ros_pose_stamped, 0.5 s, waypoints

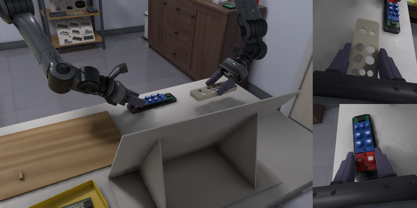R 234 -36 796, 33 75 -57, 92 -40 0, 41. L 426 182 824, -33 -75 -57, -92 40 0, 55. Base. Camera 763 -655 1316, -49 68 -55, 80 60 3
right_pose: {position: {x: 0.2338, y: -0.0361, z: 0.7959}, orientation: {x: -0.742, y: -0.486, z: -0.387, w: 0.252}}
right_gripper: {position: 0.0410}
left_pose: {position: {x: 0.4262, y: 0.1815, z: 0.8237}, orientation: {x: 0.486, y: -0.741, z: 0.254, w: 0.387}}
left_gripper: {position: 0.0554}
base: {forward: 0.0000, left: 0.0000, turn_left: 0.000}

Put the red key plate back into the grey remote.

right_pose: {position: {x: 0.2338, y: -0.0361, z: 0.7951}, orientation: {x: -0.745, y: -0.486, z: -0.383, w: 0.250}}
right_gripper: {position: 0.0540}
left_pose: {position: {x: 0.4264, y: 0.1815, z: 0.8240}, orientation: {x: 0.488, y: -0.743, z: 0.251, w: 0.383}}
left_gripper: {position: 0.0454}
base: {forward: 0.0000, left: -0.0002, turn_left: 0.001}
